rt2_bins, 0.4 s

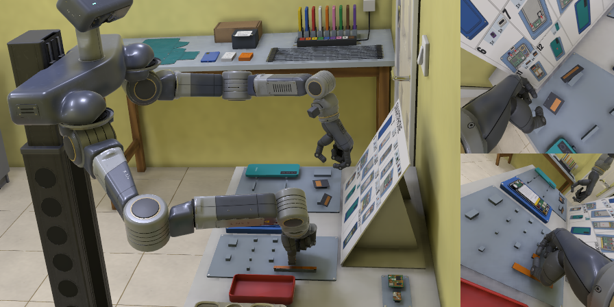R 545 -221 5, 0 2 -100, 1 100 2, 0, tips 17 35 106, 19 56 108, 6 43 70, -10 41 62, -22 40 56. L 613 195 59, -38 6 -92, -89 24 39, 11, tips 18 -28 107, 18 -65 108, 6 -44 74, -10 -40 66, -21 -39 60. Base. Camera 700 -1602 895, -19 90 -40, 98 17 -8

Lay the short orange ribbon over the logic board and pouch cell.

0 127 133 139 128 128 128 255 128 128 128 128 128 128 128 128 128 128 128 128 128 128 128 128 128 128 128 128 128 224 128 128 128 128 128 128 128 128 128 128 128 128 128 128 128 128 128 128
